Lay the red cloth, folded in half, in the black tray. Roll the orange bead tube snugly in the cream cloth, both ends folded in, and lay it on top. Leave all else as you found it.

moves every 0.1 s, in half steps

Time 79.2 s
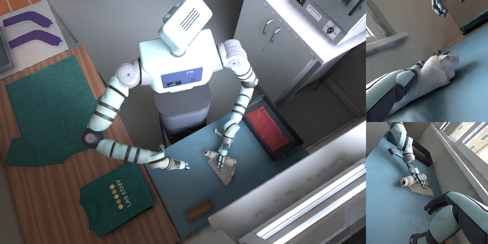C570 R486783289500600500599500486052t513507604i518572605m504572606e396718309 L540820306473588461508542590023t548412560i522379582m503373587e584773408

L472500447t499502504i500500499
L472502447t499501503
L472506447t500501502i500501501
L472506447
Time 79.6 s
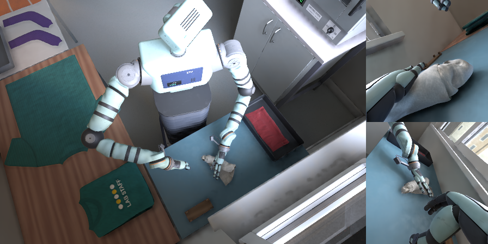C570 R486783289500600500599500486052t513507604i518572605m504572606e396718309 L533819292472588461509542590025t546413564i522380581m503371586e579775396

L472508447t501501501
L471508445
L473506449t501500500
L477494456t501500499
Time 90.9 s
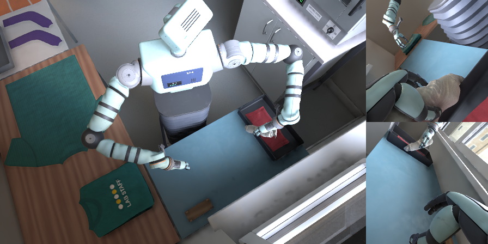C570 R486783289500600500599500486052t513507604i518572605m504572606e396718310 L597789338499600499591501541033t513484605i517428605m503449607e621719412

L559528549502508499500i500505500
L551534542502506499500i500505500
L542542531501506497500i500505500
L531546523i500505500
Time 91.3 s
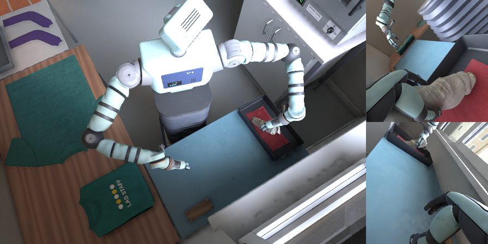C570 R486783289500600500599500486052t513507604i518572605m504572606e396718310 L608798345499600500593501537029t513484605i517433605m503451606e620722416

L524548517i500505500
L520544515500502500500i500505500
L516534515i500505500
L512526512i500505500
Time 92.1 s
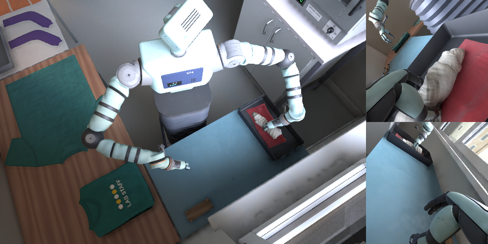C570 R486783289500600500599500486052t513507604i518572605m504572606e396718310 L614810349499600500593501536024t513484605i517443606m503452606e617732415

L499498503499500498500i500507499
Li500507499
hold
Li500506499
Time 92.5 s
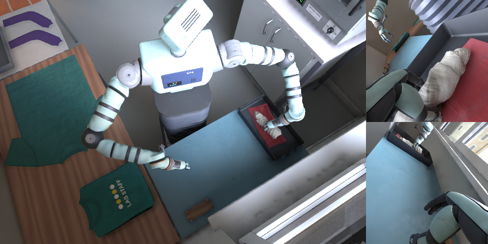C570 R486783289500600500599500486052t513507604i518572605m504572606e396718310 L614810349500600500593500536023t513485605i517448606m503452606e617732415

Li500506499
Lt500491499i500504499m500503499
Li500502499m500501499
L498494501t500501500i500491501m500489501
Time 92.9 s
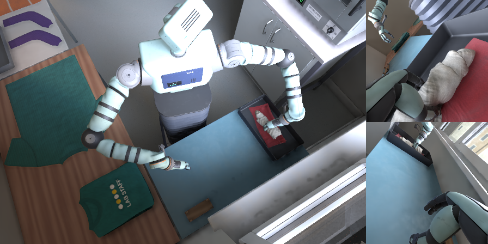C570 R486783289500600500599500486052t513507604i518572605m504572606e396718310 L614810349500600500593500536020t512482605i518447606m503452605e617732415

Lt500514501i500478501m500477502
L498494501t500520500i500473500m500469500
L498494501t500517499i500479498
L496494502m501486498
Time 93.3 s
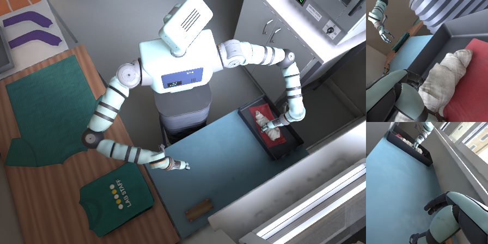C570 R486783289500600500599500486052t513507604i518572605m504572606e396718310 L614810349500600500593500536067t512501605i518421606m503422606e617731415

L496494502i500496499
Lm500498499
L498494501
hold
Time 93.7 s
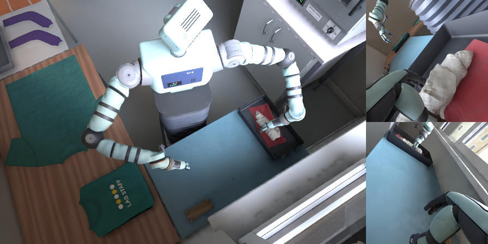C570 R486783289500600500599500486052t513507604i518572605m504572606e396718310 L614809349500600500593500536072t512503604i518418605m503419605e617731415

hold
L499494503
L499490503
L496484502
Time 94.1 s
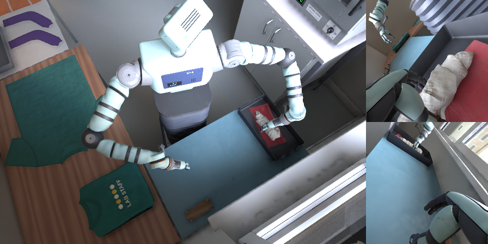C570 R486783289500600500599500486052t513507604i518572605m504572606e396718310 L614808349500600500593500536072t512503604i518418605m503419605e617730416

L496474502
L498458501
L497446504
L494438505
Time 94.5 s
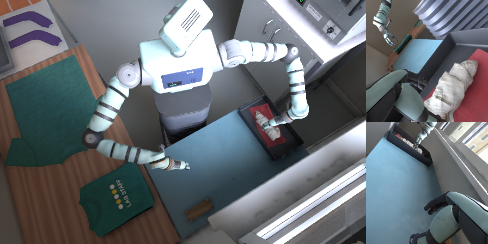C570 R486783289500600500599500486052t513507604i518572605m504572606e396718310 L614799349500600500593500536072t512503604i518418605m503419605e619724417

L489434510
L483428519e506426517
L476426525e503418521
Re502498499 L473426526e494432525
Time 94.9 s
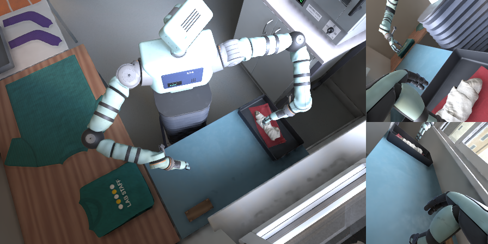C570 R486783289500600500599500486052t513507604i518572605m504572606e396718309 L610784353500600500593500536072t512503604i518418605m503419605e620708421

L475434526e491458531
L480454518e492484528
L490470511e494494520
L496484506
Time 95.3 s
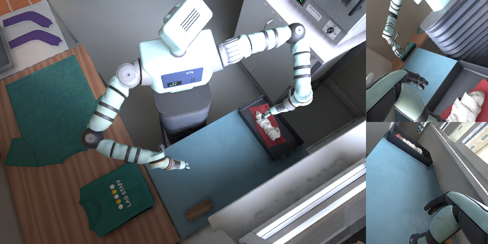C570 R486783289500600500599500486052t513507604i518572605m504572606e396717309 L607775356500600500593500536072t512503604i518418605m503419605e618702427

L497494504
hold
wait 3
L496496502
hold
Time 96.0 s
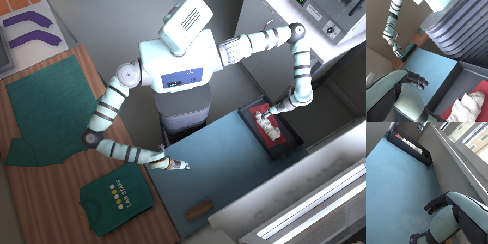C570 R486783289500600500599500486052t513507604i518572605m504572606e396717309 L607775357500600500593500536072t512503604i518418605m503419605e618702428

hold
L505498496500498500500
L514500487e505514487
L523502474500496500500e507530479
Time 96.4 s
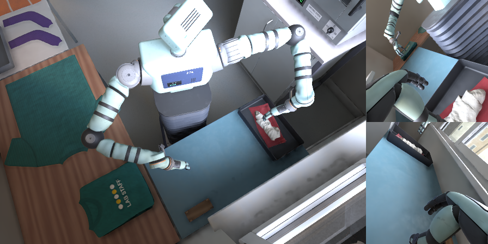C570 R486783289500600500599500486052t513507604i518572605m504572606e396717309 L609776354499600500593501537072t512503604i518418605m503419605e619703426

L531506463500492500500e510534471
L538508455499490498500
L540508454499492498500
L538508455500492500500
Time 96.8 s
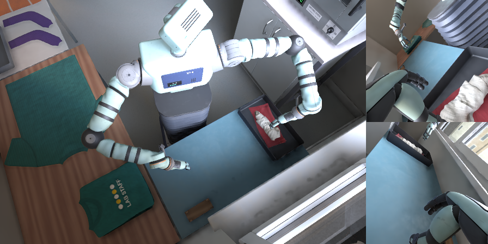C570 R486783289500600500599500486052t513507604i518572605m504572606e396717309 L618778344499600500590501543072t512503604i518418605m503419605e620711419

L534506459499492498500
L526502470499494498500
L515500481499496498500
L505500493
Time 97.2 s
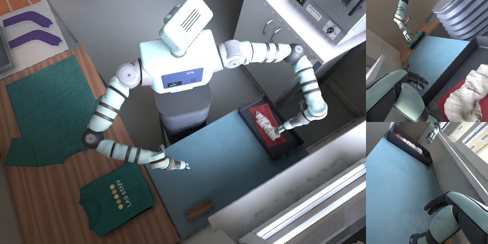C570 R486783289500600500599500486052t513507604i518572605m504572606e396717309 L623779338499600500589501546072t512503604i518418605m503419605e621717412

L500496500
L498496501
hold
Lt500503500i500498500m500497500
L498506505500498500500t501507499i500493499m500492500
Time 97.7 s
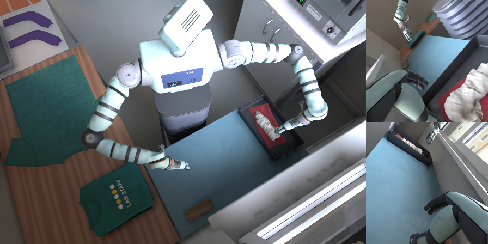C570 R486783289500600500599500486052t513507604i518572605m504572606e396717309 L623780338500600500588500547072t512503604i518418605m503419605e621718412

L496520511
L494538516
L493552519500498500500
L493558519t500501500
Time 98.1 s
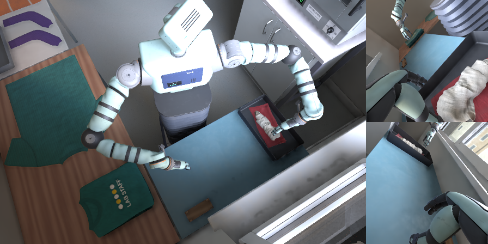C570 R486783289500600500599500486052t513507604i518572605m504572606e396717309 L623788340499600500588501548081t513510603i518411604m503411605e620723413

L494560516
L494554512
L495548507
L496544506
